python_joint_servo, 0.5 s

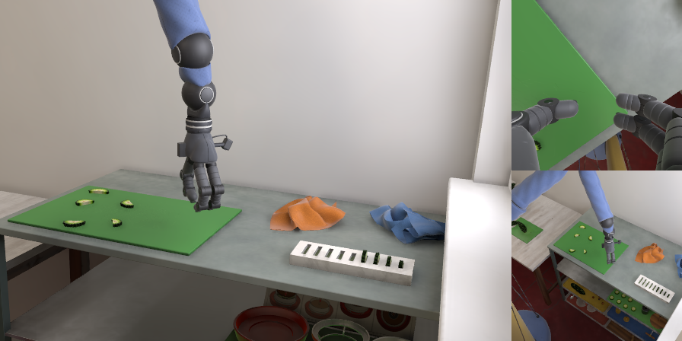R joints -14 125 -90 113 14 10 -84, 38 -866 89, -1 -1 -100, -100 6 1, 49, tips 0 -36 159, 15 35 160, -15 35 161. Torso joints 862. Base. Camera -1106 -301 515, 82 -51 -26, -52 -85 5
arm.servo_j([-0.243, 2.176, -1.572, 1.980, 0.238, 0.172, -1.462])
arm.gripper.move(0.049)
arm.move_thumb(0.000, -0.036, 0.159)
arm.move_index(0.015, 0.035, 0.160)
arm.move_middle(-0.015, 0.035, 0.161)
torso.move(0.862)
base.move(0.000, 0.000, 0.000)

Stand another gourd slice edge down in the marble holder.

arm.servo_j([-0.311, 2.203, -1.297, 2.139, 0.090, 0.030, -1.616])
arm.gripper.move(0.048)
